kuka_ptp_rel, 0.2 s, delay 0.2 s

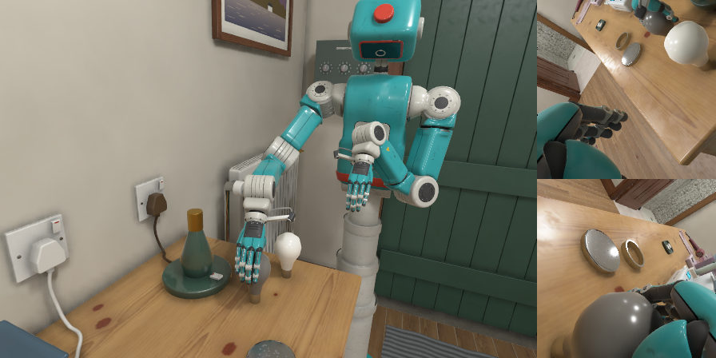R joints 45 21 -33 58 38 -45 -3, 476 -147 72, 10 3 -99, 95 28 10, 63, tips 10 -8 81, 14 69 82, 3 70 83, -8 70 80, -19 68 68. L joints 15 -1 -50 133 -22 -115 38, 254 -8 162, 0 0 -100, -100 0 0, 63, tips 10 8 81, 14 -69 82, 3 -70 83, -8 -70 80, -19 -69 68. Torso joints 421. Camera 949 75 420, -88 -37 -30, -40 92 3

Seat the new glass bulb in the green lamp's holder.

R: PTP_REL {A1 -0.08, A2 1.10, A3 0.32, A4 3.41, A5 -0.44, A6 -2.59, A7 1.54}
